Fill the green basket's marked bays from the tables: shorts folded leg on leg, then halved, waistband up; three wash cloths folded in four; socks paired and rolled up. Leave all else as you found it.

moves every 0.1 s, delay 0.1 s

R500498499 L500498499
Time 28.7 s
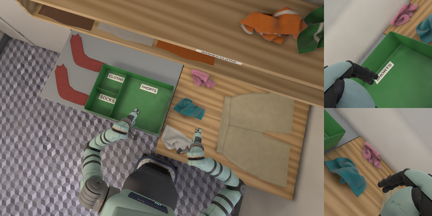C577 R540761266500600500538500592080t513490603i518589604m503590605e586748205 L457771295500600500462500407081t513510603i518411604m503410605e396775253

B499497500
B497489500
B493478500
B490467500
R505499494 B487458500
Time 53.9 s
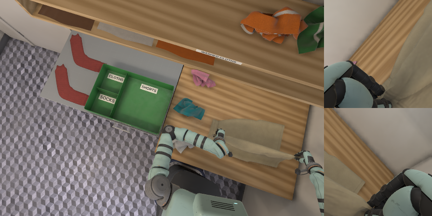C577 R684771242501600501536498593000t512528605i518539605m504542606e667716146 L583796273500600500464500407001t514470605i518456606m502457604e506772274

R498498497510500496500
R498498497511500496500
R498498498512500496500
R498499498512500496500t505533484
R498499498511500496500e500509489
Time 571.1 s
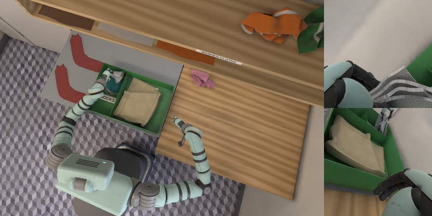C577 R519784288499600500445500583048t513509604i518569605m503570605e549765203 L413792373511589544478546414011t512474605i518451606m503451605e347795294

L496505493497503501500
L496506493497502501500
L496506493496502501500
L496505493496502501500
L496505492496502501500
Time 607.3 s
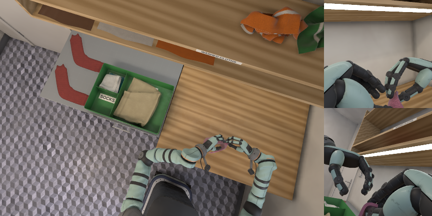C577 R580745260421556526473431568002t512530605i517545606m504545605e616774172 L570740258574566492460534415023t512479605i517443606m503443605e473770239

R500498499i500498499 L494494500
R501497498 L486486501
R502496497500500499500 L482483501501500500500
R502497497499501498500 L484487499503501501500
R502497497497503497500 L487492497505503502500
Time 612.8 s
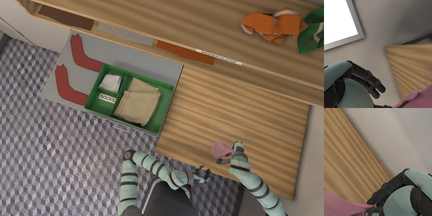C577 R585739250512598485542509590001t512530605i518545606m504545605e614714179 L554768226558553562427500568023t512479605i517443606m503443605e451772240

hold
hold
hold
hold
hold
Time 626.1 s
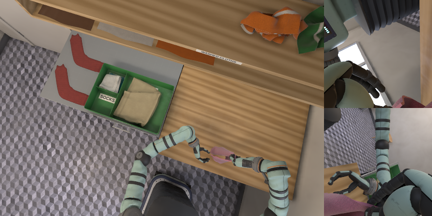C577 R584736242500595531400500500001t513531605i518545606m504545605e624735175 L563787242589541479523500597024t512479605i518442606m503442605e468773239

hold
L499499500
hold
hold
hold
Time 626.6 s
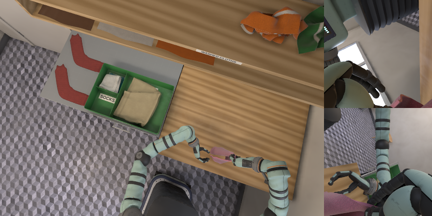C577 R584736242500595531400500500001t513531605i518545606m504545605e624735175 L562787243589541479523500597024t512479605i518442606m503442605e468773239

hold
hold
hold
hold
hold
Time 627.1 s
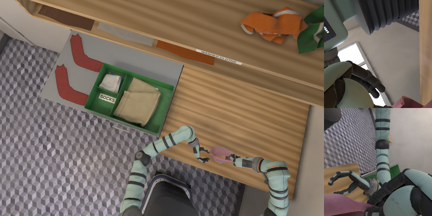C577 R584736242500595531400500500001t513531605i518545606m504545605e624735175 L562787243589541479523500597024t512479605i518442606m503442605e468773239

hold
hold
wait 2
L502500498
L505501497
L506502496e510506495
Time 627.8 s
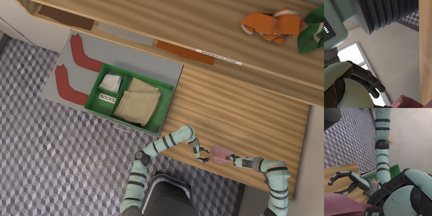C577 R584736242500595531400500500001t513531605i518545606m504545605e624735175 L563787243589541479523500597024t512479605i518442606m503442605e468773238

L507503495e511508494
L507502496e511504495
L507502496e510501497
L506502496
L505502496
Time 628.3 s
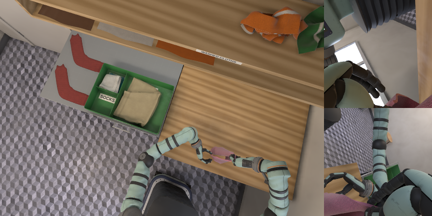C577 R584736242500595531400500500001t513531605i518545606m504545605e624735175 L567789241589541479523500597024t512479605i518442606m503442605e473776236

L503500498
hold
hold
hold
Lt500496500i500502500m500502500
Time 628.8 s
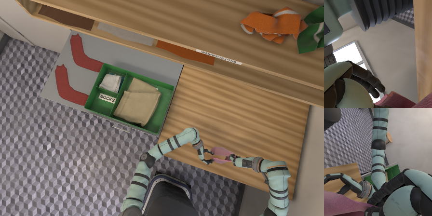C577 R584736242500595531400500500001t513531605i518545606m504545605e624735175 L569790240589541479523500597024t512479605i518442606m503442605e474776236

Lt500492500i500506500m500505500
Li500506500m500505500
Lt500493500i500507500m500506500
Li500507500m500506500
Lm500506500
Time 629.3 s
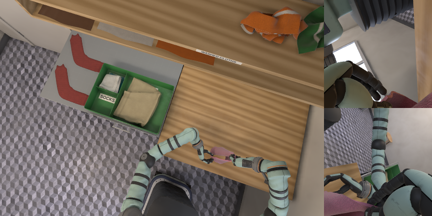C577 R584736242500595531400500500001t513531605i518545606m504545605e624735175 L569790240589541479523500597011t512471605i518449606m503447606e474776236

Lt500499499i500502499m500503499
Lt500499499i500501499m500502499
Lm500501500
hold
Lt500498500
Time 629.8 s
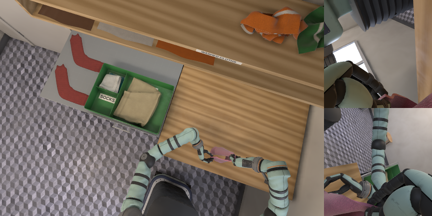C577 R584736242500595531400500500001t513531605i518545606m504545605e624735175 L569790240589541479523500597003t512469604i518453605m503453605e474776236

Lt501494498i500503499m500501499
Lt501490497i500506498m500503499
Lt501492497
Li500505499
Lt500494498i499504499m501501499
Lt500495499i499503499
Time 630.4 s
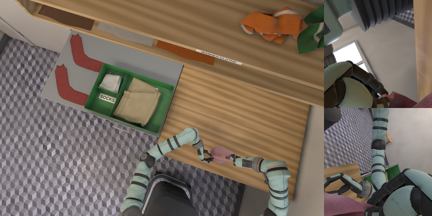C577 R584736242500595531400500500001t513531605i518545606m504545605e624735175 L569790240589541479523500597000t513467604i518454605m503454605e474776236

Lt500496499i500502499
Lt500497499
Lt500498499i500502499
Lm499500500
L499498498500499500500
R501499501499502500500 L499496493499496502500t500495499i500504499m500501500
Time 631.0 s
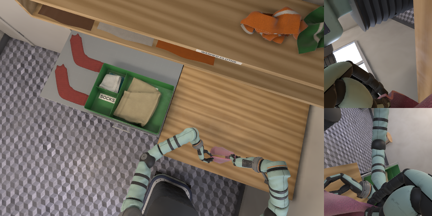C577 R584736242500595531400500500001t513531605i518545606m504545605e624735175 L569790240589541480522500597001t513467604i518453605m503454605e474776236

R503499502498504500500 L499493489498493503500t500494498m500502499
R503498502498505501500 L499492487498492504500i499505498
R503498503498506501500 L499492486498492504500t500495499i499504499
R504499503498506501500 L500492486497492504500t500496499i500503499m500501500
R504499503498506501500 L500492486497491504500t500497499
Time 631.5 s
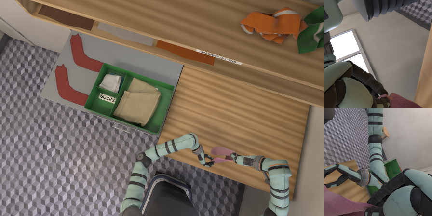C577 R586736244501596527400499509001t513531605i518545606m504545605e624735175 L569788234588547490509504600000t513467604i517454605m503454605e469778236

R504499503498506501500 L500491486497491504500i500503499
R504499503498506501500 L501490486497491505500t500498500i500502500
R504499504498506501500 L501490485497490505500
R504499504498506501500 L501491486497490505500t500498500
R504500503498507501500 L501490486497490505500
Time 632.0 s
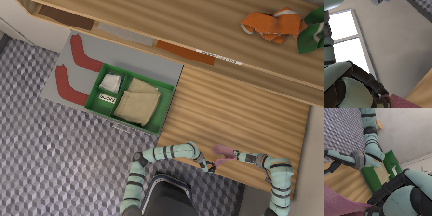C577 R589737246502597523402497519001t513531605i518545606m504545605e624734175 L570784228584554503491509599001t513468605i518454606m503454605e464778237

R505500503497507501500 L502489486497490505500
R505501504497506501500 L502489486497490505500
R504501504498507501500 L502489485497490505500
R504502504498507501500 L503488486497490505500
R505502504497507501500 L503488487497489505500e505481507
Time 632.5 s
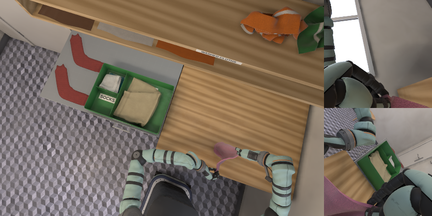C577 R592738249502598517406496534001t512531605i518545606m504545605e623733175 L571779220576563517468513594001t512468605i518454606m503454605e463773239

R505502504497507501500 L504488487497489505500
R504502504498507501500 L504488488497489506500
R504503504498507501500 L504488489496489506500
R505504504497506501500 L505487491496489505500
R505504504497506501500 L506487491497489505500
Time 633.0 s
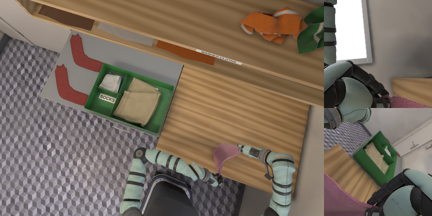C577 R596741252501599512411496546001t512531605i518545606m504545605e623733175 L574773215563572528448514584001t512468605i518454606m503454605e467762243

R504504504498507501500 L506486491497489506500
R504504504498507501500 L505486491497489506500
R505504504497507501500 L506486491497489505500
R505504504497507501500 L506487492497490505500
R504505504498506501500 L506487494497490505500
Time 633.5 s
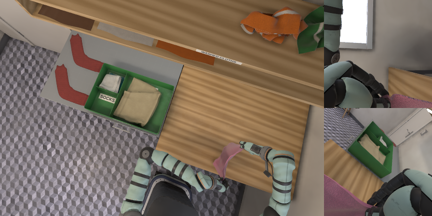C577 R599744254500600506418497557001t512531605i518545606m504545605e623734176 L577766211549580535430512570001t512468605i518454606m503454605e477752243

R504506503498506501500 L507487495497490505500
R504506503498507501500 L507487496497490505500
R504505504498506501500 L507488497497490505500
R504505504497506501500 L507488498498490505500
R503505503498506501500 L507489499498491504500
